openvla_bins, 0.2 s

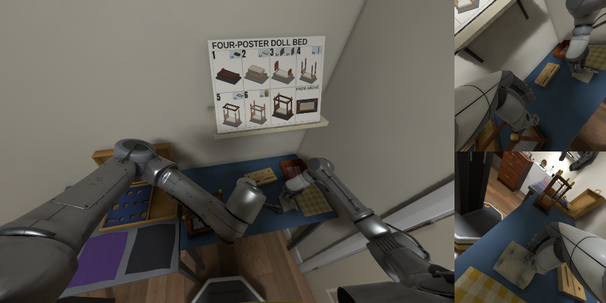R 321 241 799, 1 70 71, -98 15 -13, 0, tips 18 48 132, 26 62 135, 7 59 134, -11 46 60. L 77 187 591, 1 71 71, -13 70 -70, 32, tips 15 -27 134, 25 -74 136, 7 -74 135, -11 -43 71. Base. Head -4 45. Camera 784, 0 -70 -71

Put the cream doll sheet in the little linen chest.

128 127 127 128 128 128 0 128 128 128 128 128 128 128 128 128 128 128 128 128 128 128 128 128 128 78 128 128 128 128 128 128 128 128 128 128 128 128 128 128 128 128 128
